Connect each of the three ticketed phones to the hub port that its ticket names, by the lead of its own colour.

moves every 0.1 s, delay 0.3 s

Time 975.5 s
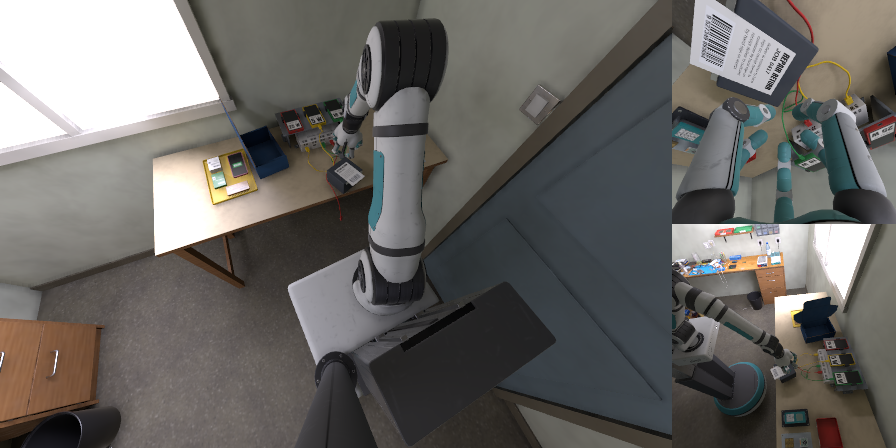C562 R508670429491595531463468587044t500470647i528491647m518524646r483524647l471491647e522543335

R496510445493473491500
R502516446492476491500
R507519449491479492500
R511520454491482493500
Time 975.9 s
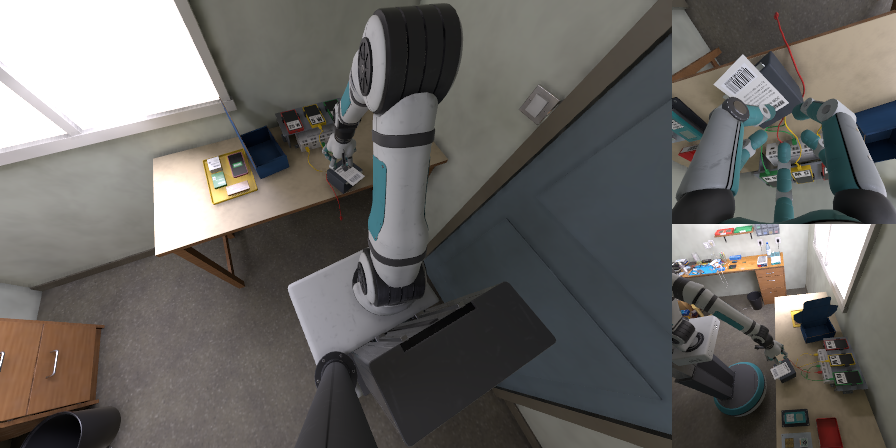C562 R502669406493598520426481565045t500470647i529491647m518525646r482525647l471491647e520535323

R514520458493485493500
R517522464495487494500
R518528470498487495500
R517540479503484497500
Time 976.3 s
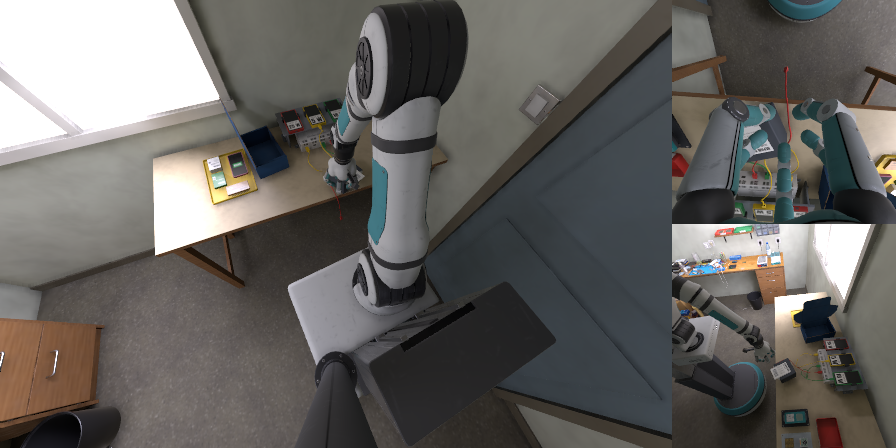C562 R506678385501600508410497543045t500470647i529491647m518525646r482525647l471491647e519534320

R513548486508481500500
R505541491508485503500
R498529493506491505500
R497523494504495504500
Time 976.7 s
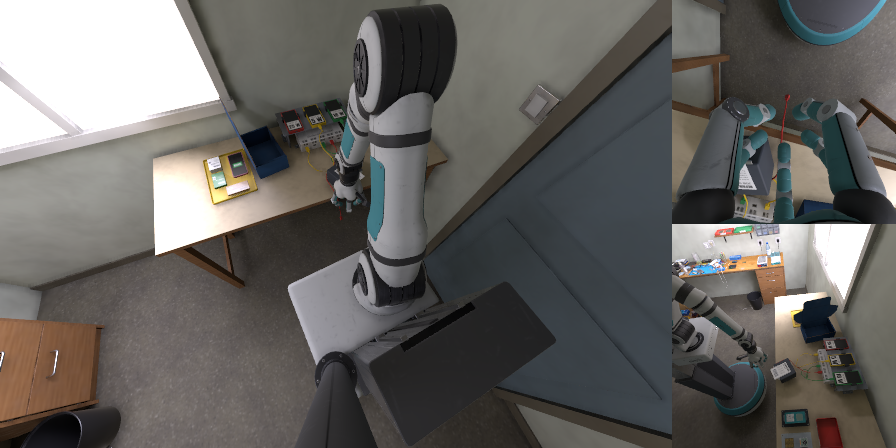C562 R512692376504599510403501525045t500470647i529491647m518525646r482525647l471491647e519537325

R497522494504495505500
R496527495504494505500
R496537498504493505500
R497544502504493504500
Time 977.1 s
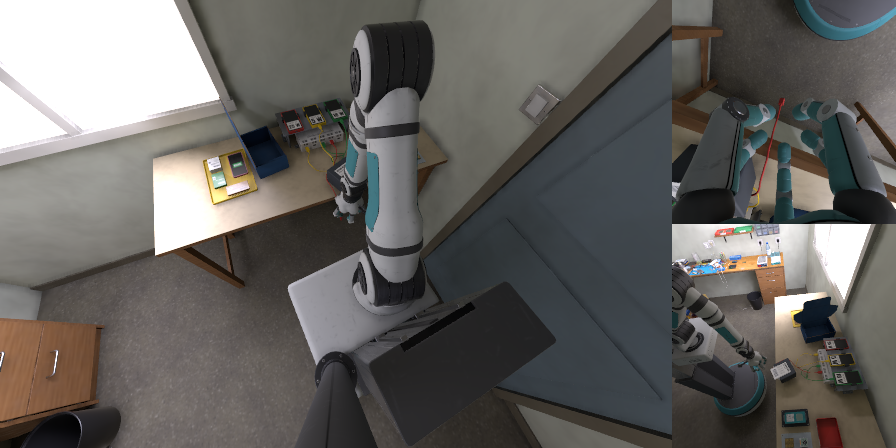C562 R511706374495598519401493510045t500470647i529491647m518525646r482525647l471491647e518546339

R499543505504493503500
R501537505504494501500
R503529505504495500500
R503520503
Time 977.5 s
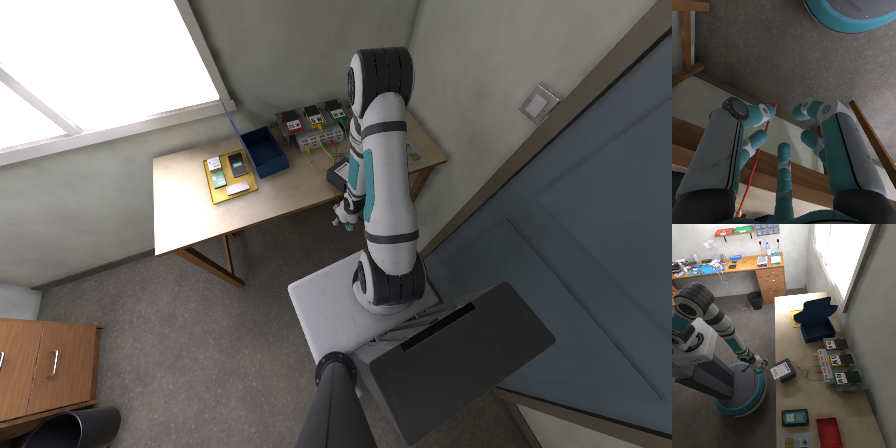C562 R509722374487597523401487500045t500470647i529491647m518525646r482525647l471491647e518557350

R502509501
R501501500
hold
hold
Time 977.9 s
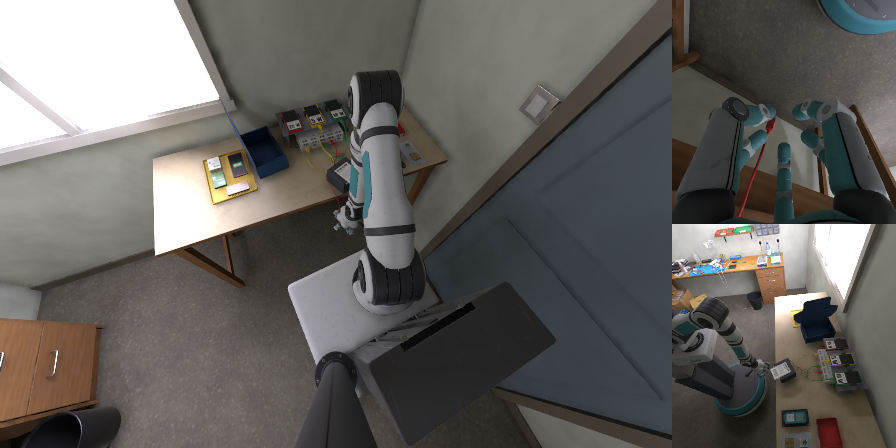C562 R510733376486596526401487494045t500470647i529491647m518525646r482525647l471491647e519572360

R500501502
R499503505501500500500
R498505507
R497506509
R497508511501501500500
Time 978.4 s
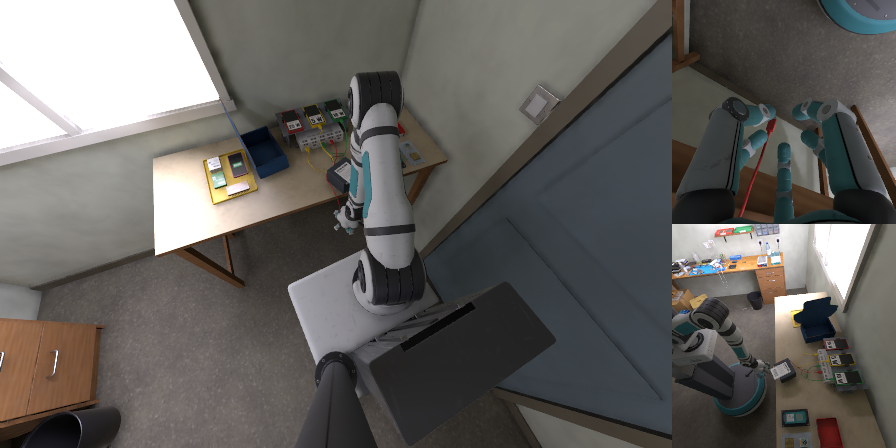C562 R510734377486595526401487494045t500470647i529491647m518525646r482525647l471491647e519572360

R496509512t500502500i498501500m499499500r501498500l503500500
R496508512501501500500t500505500i495502500m497496500r503495500l506501500
R496507510t500505500m495494500
R497506508500501500500t500505500i495502500m497496500r504495500l506502500
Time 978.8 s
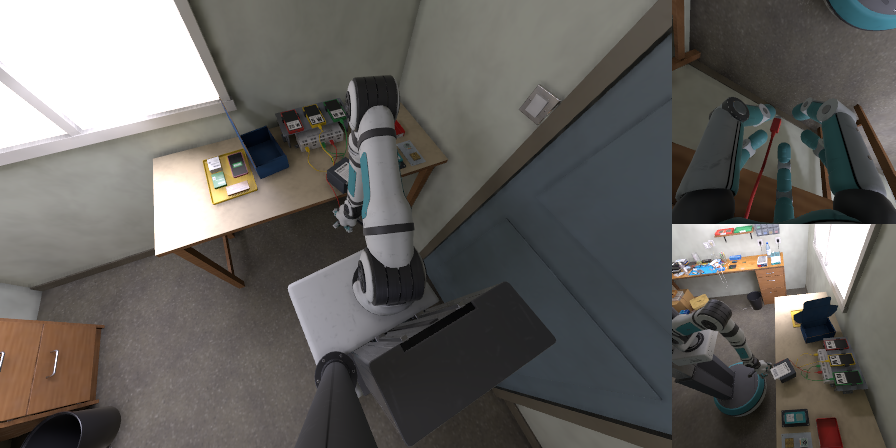C562 R508737381486595527401487494045t500470647i529491647m518525646r482525647l471491647e517576362

R497505508t500505500i495502500m497496500r503496500l505502500
R497504505501501500500t500504498i495502498m497496498r504495497l506502497
R498503504t500513494i482506491m489485491r511485490l518506490
Rt500501500i499500500m499499500r501499500l501500500
